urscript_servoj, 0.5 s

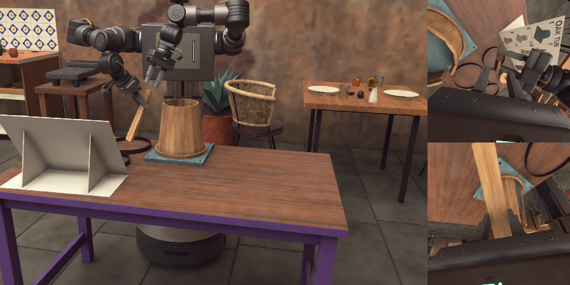R joints 101 20 -104 75 -70 46 20, 542 -96 1000, -37 46 -81, -76 -65 -2, 37. L joints 112 7 -93 105 -66 0 51, 508 -60 1082, 30 -35 -89, 56 -69 46, 36. Torso joints 720. Base. Camera 2089 244 1380, -94 -3 -33, -4 100 2
servoj([1.7541, 0.3496, -1.8091, 1.3040, -1.2194, 0.8079, 0.3563]) # right
rq_move(169) # right
servoj([1.9601, 0.1221, -1.6196, 1.8395, -1.1563, -0.0040, 0.8987]) # left
rq_move(171) # left
set_torso([0.720])
set_base([0.000, 0.000, 0.0000])

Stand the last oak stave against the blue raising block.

servoj([1.7592, 0.3478, -1.8184, 1.2885, -1.2333, 0.8372, 0.3469]) # right
rq_move(191) # right
servoj([1.9565, 0.1228, -1.6183, 1.8370, -1.1537, -0.0125, 0.9100]) # left
set_base([0.000, 0.000, -0.0001])
